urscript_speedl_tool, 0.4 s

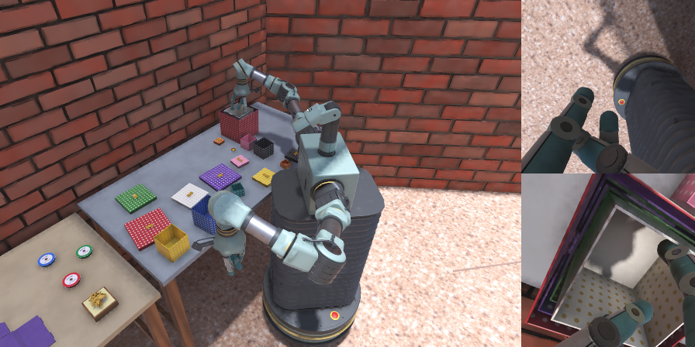R -113 954 1728, -3 100 -2, -65 -3 -76, 82, tips 0 34 130, 49 29 155, -49 28 155. L -93 850 598, 0 100 0, -75 0 66, 32, tips 0 -34 130, 16 -14 157, -15 -7 155. Base. Camera 1936, 0 64 77, 100 1 0

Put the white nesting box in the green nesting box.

speedl(in_tool([0.001, -0.004, 0.069, 0.00, 0.00, 0.00]), a=5) # right
rq_move(67) # right
set_thumb([0.000, 0.000, 0.000]) # right
set_index([0.000, 0.000, 0.000]) # right
set_middle([0.000, 0.000, 0.000]) # right
speedl(in_tool([0.000, 0.000, 0.000, 0.00, 0.00, 0.00]), a=5) # left
rq_move(197) # left
set_thumb([0.000, 0.000, 0.000]) # left
set_index([0.000, 0.000, 0.000]) # left
set_middle([0.000, 0.000, 0.000]) # left
set_base([0.000, 0.000, 0.000])
